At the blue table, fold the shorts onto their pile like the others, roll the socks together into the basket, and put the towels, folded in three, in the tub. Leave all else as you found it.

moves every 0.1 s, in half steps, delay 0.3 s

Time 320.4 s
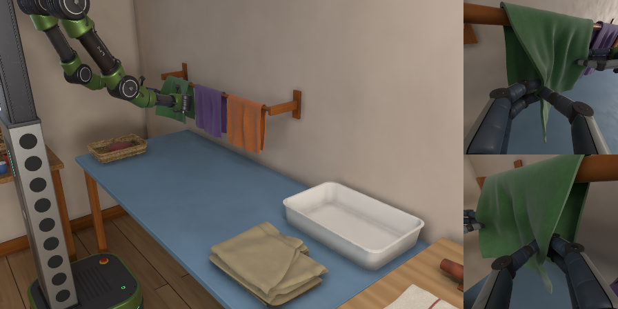C522 R433634778517523596598500483000t500493646i512504648m488505647e387588662 L398634808596526497497500400000t500505641i512494644m488494644e309590754

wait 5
R490492488 L495492493500498498500
R479484481500502500500 L488484488500496498500
R464474469502504500500 L480474483501494496500
R453466461502506498500 L473466478501492496500
R448462456502506498500 L471460476501492494500
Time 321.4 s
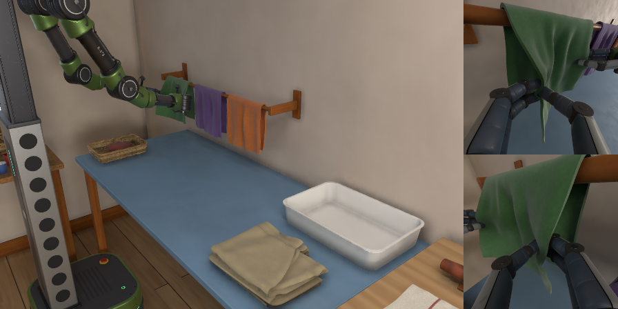C522 R432633777517523596598500482000t500493646i512504648m488505647e385589660 L398633808597526498498500400000t500505641i512494644m488494644e308591752

R447462458502506498500 L471462474501492496500
R451464461 L473464476501492496500
R457468465504504501500 L477468480499492496500
R466474471504504501500 L480474485499494496500
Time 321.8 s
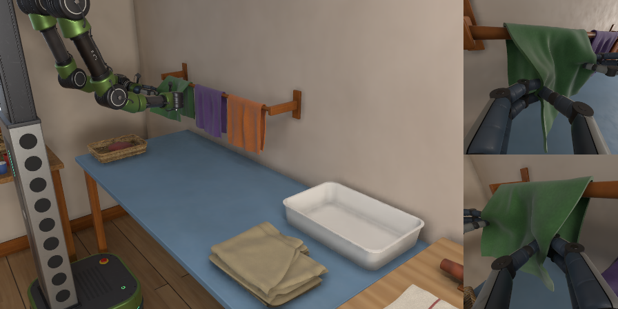C522 R423627770521522595598500479000t500493646i512504648m488505647e374595649 L393627804597524502502501400000t500505641i512494644m488494644e303595744

R473480478502504500500 L486480488501496496500
R484488486 L491488491
L495494493500498498500
hold
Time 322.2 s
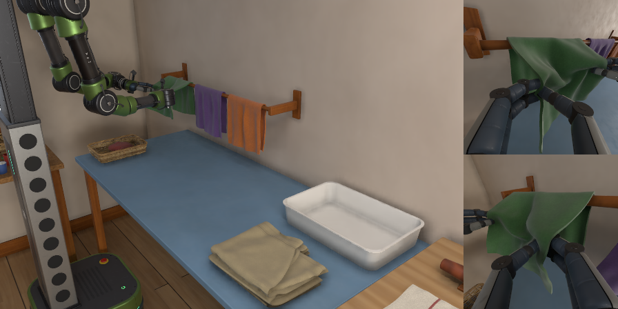C522 R417623765523521595597500476000t500493646i512504648m488505647e367598642 L390623802597522506506500400000t500505641i512494644m488494644e300597738

hold
hold
hold
hold
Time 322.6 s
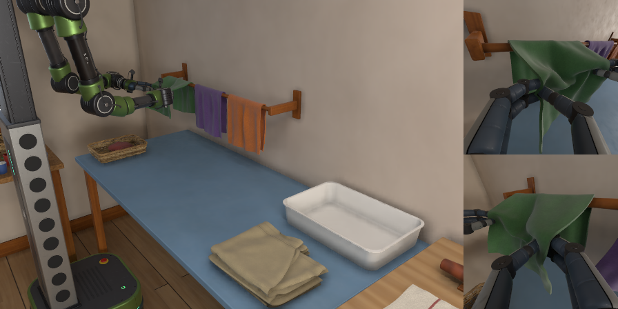C522 R416622764523521595597500476000t500493646i512504648m488505647e366598641 L389622801598521507507500400000t500504641i512494644m488494644e299597736

hold
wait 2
L500498498
hold
hold
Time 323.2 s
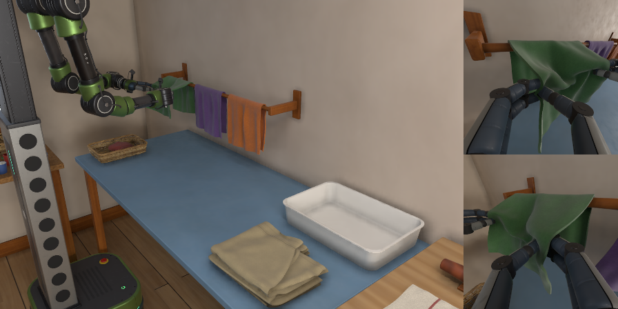C522 R416622764523521595597500476000t500493646i512504648m488505647e366598641 L389622801598521507507500400000t500504641i512494644m488494644e299597736

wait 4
R491482491504502499500 L491484493500498498500
R484466486 L484466486501498496500
R473442478508504497500 L475442478501496492500
R468426473510506497500 L468426471502494488500
R466418471513508496500 L466418469502494488500
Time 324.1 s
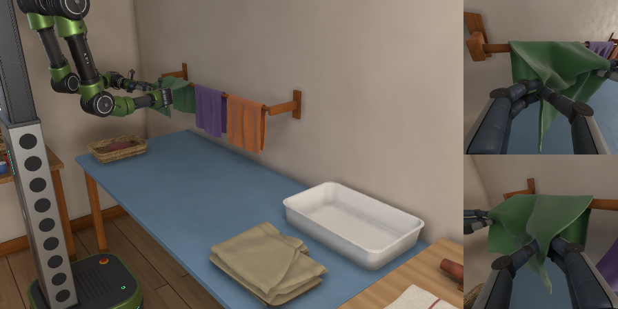C522 R415620764524520595597500475000t500493646i512504648m488505647e365598639 L388620801598520508508500400000t500504641i512494644m488494644e298597735

R466414471513508496500 L466416469502494488500
R468414471513506496500 L468414471502494488500
R470414471512506498500 L470414471502494486500
R472412472512506498500 L471410474502496488500
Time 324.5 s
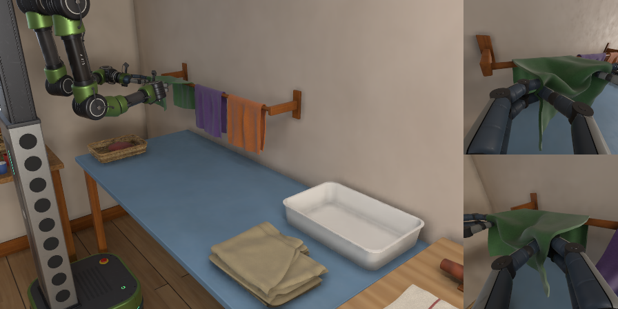C522 R410607759528514595596500472000t500493646i512503648m488505647e359599632 L383607796598514511511500401000t500504641i512494644m488494644e295599727

R474408472510506497500 L473408474502498488500
R476404472511506496500 L476406472501498490500
R478406471508504497500 L478408471501498490500
R476410468508504497500 L478410469501498490500
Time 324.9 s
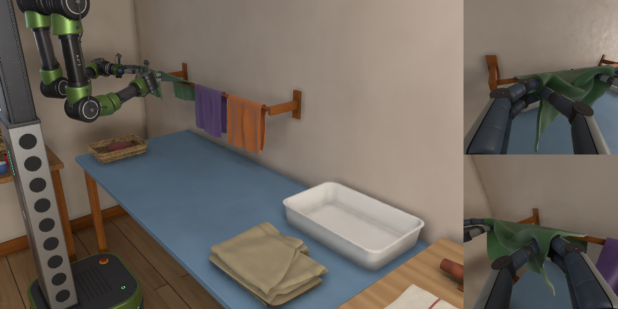C522 R405592755532507595595500468000t500493646i512503648m488505647e354599626 L378592792599508514514500401000t500504641i512494644m488494644e292599721

R475418464508506497500 L475416466501498490500
R470428457507506497500 L472426458501500492500m500517492
R467436449504508499500 L467436449
R464446440502506498500 L464448442
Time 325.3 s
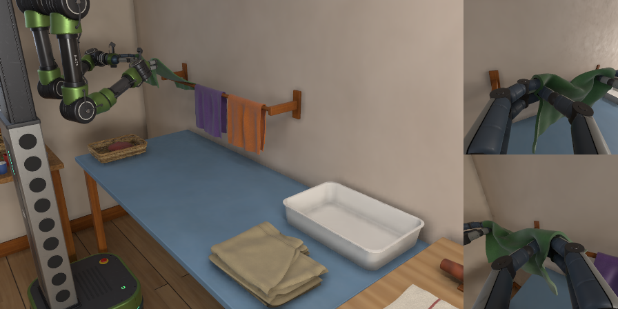C522 R401576750535502594594500465000t500493646i512503648m488505647e352599623 L374576787599503516516500401000t500504641i512494644m488494644e291599717

R465456438502506498500 L462456440t500482489i500516492
R468468445502506500500 L468468445
R474478456 L474478456
R484488473 L484488473
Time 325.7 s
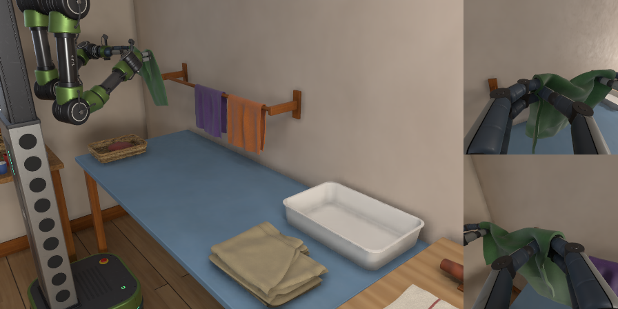C522 R396566741538501592592500462000t500493646i512503648m488505647e347598615 L368566778599501516516500401000t500504641i512494644m488494644e289599710

hold
R498498498 L498498498
hold
hold
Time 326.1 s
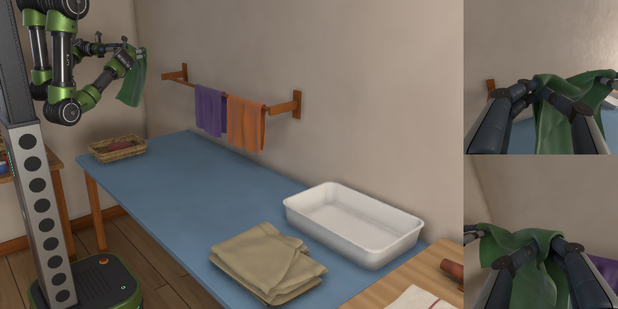C522 R392564735540500592592500460000t500493646i512503648m488505647e344596609 L365563772599501516516500401000t500504641i512494644m488494644e288598705

hold
hold
hold
hold
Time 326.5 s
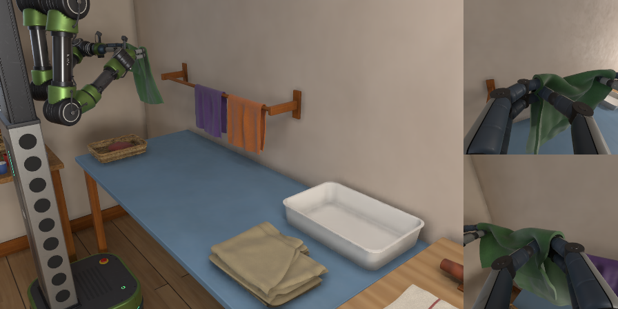C522 R393564735540500592592500460000t500493646i512503648m488505647e344596609 L365564773599501516516500401000t500504641i512494644m488494644e288598705

hold
hold
B500499500
B500494500
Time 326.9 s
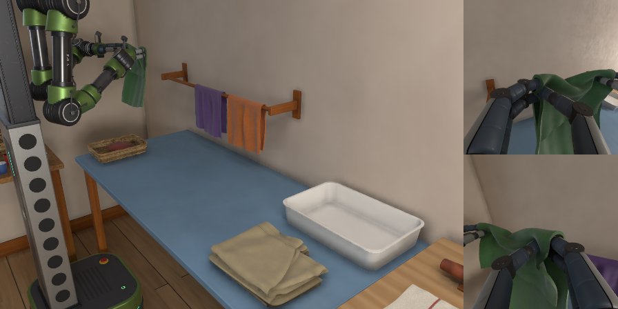C522 R393564735540500592592500460000t500493646i512503648m488505647e344596609 L365563773599500516516500401000t500504641i512494644m488494644e288598705

B499485500
B499475500
B499466500
B499458500
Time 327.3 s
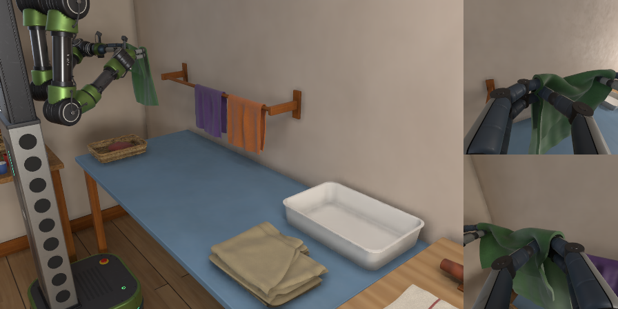C522 R393564734540500592592500460000t500493646i512503648m488505647e345596607 L366564772599500515515499401000t500504641i512494644m488494644e290598703

B498451500
B498445500
B498440500
B498435501
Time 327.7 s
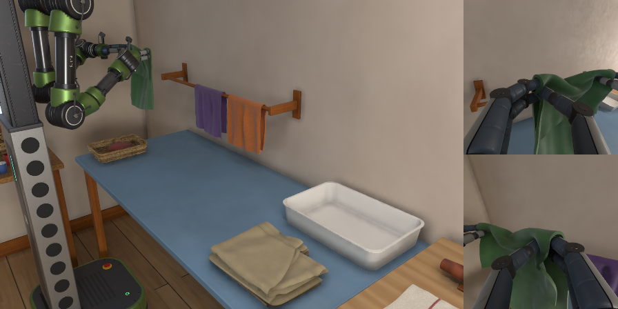C522 R403564719540500592592500460000t500493646i512503648m488505647e354596593 L376563757599500515515500401000t500504641i512494644m488494644e299598689

B498432501
B498430500
B498430500
B498431500
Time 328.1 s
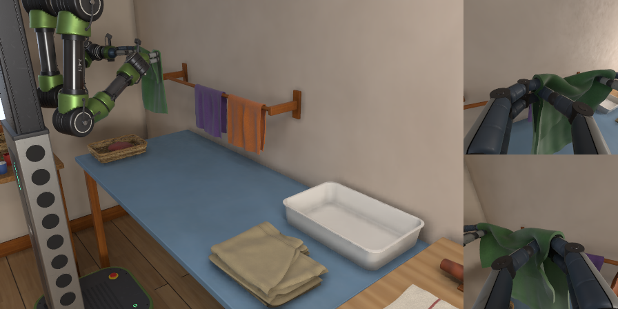C522 R417564698540500592592500460000t500493646i512503648m488505647e369596572 L390564736599500516516500401000t500504641i512494644m488494644e313598668

B498433500
B497436500
B498441501
B498447500
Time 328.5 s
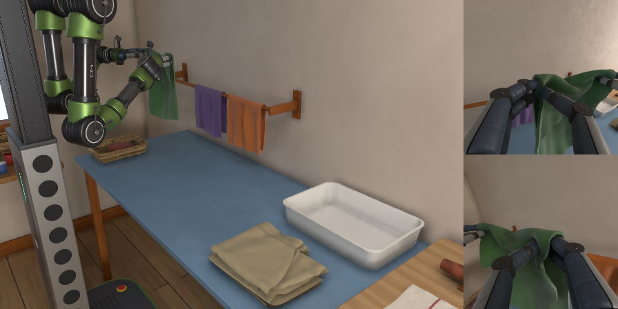C522 R434564673540500592592501460000t500493646i512503648m488505647e385596548 L407563711599501516516500401000t500504641i512494644m488494644e330598644

B499454500
B499461500
B499469500
B499477500
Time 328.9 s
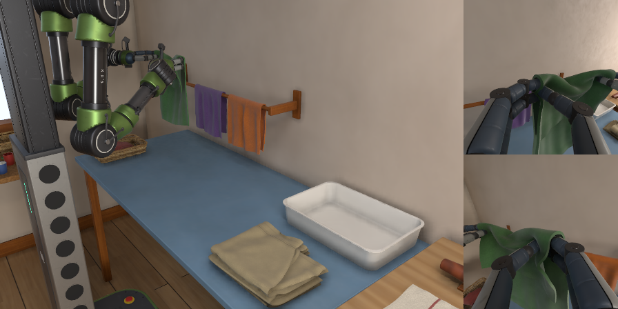C522 R447564654540500592592501460000t500493646i512503648m488505647e398596529 L420563692599501516516500401000t500504641i512494644m488494644e342598625

B499487500
hold
hold
hold
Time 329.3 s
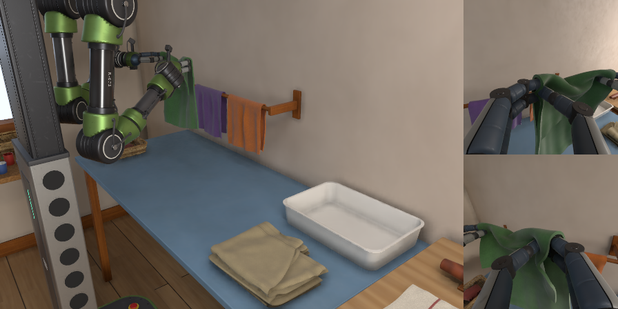C522 R453564646540500592592501460000t500493646i512503648m488505647e404596521 L425563684599501516516500401000t500504641i512494644m488494644e348598617

hold
hold
hold
hold
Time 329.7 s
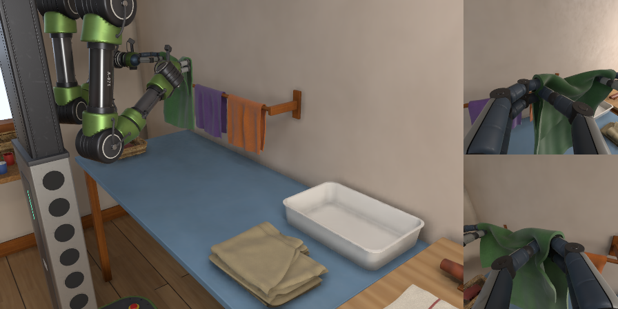C522 R452564647540500592592500460000t500493646i512503648m488505647e404596521 L424564685599500516516500401000t500504641i512494644m488494644e348598617

hold
hold
hold
hold
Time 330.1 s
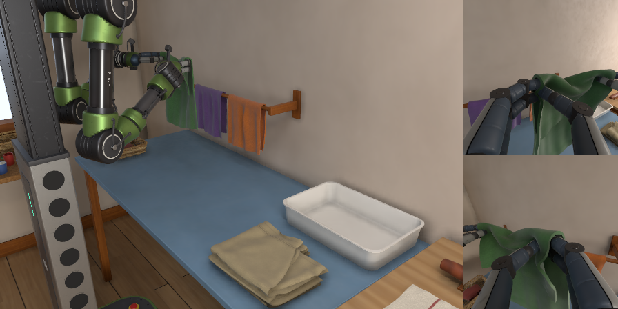C522 R452564646540500592592500460000t500493646i512503648m488505647e404596521 L425563684599501516516500401000t500504641i512494644m488494644e348598617

hold
hold
hold
R502518486498498502500 L502518488499502504500
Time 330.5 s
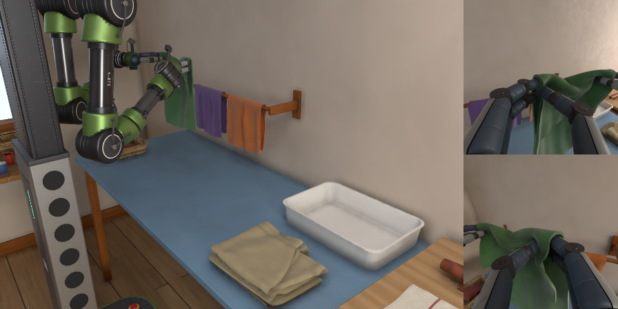C522 R452564647540500592592500460000t500493646i512503648m488505647e404596521 L425564685599500516516500401000t500504641i512494644m488494644e348598617

R505542477493496503500 L503542478501506508500
R512572461487492504500 L507572463500510512500
R515590450483490504500 L511590453500514516500
R517602442481490505500 L514602447499514518500
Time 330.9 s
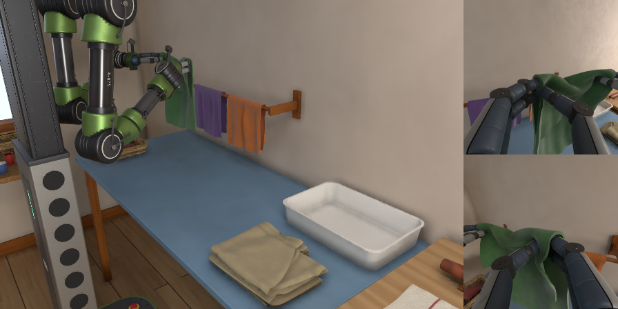C522 R453566645539502592592501461000t500493646i512503648m488505647e402596520 L425566683599502515515500401000t500504641i512494644m488494644e347598615

R517606442481490505500 L514606445499516520500
R519608442481488505500 L514608445499514520500
R518608444481488505500 L514608447499516522500
R518608444479488507500 L516608448501516522500
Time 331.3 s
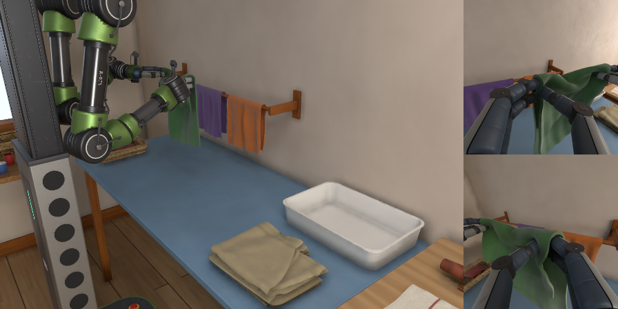C522 R455583636533512594594499467000t500493646i512503648m488505647e394594518 L428583675599512507507501400000t500504641i512494644m488494644e344597610

R518606444479490507500 L516606448501516522500
R518600448481490505500 L513600449499514520500
R515592452483490506500 L511590453499512518500
R512574461485492504500 L509574463500510514500
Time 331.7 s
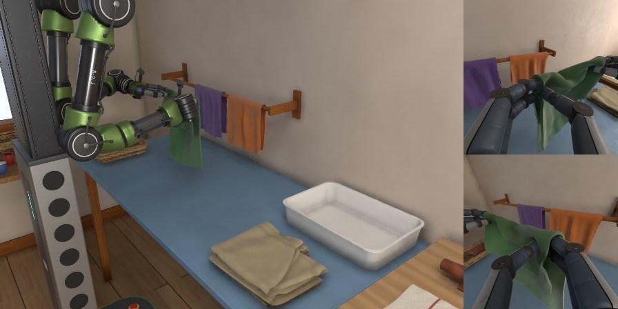C522 R459602627526524594597499474000t500493646i512503648m488505647e389594523 L430602666597524498497501400000t500504641i512494644m488495644e340596607

R509556469490494503500 L506554473501508510500
R505532482 L504532484
R501514492496498501500 L501514492499502504500
hold
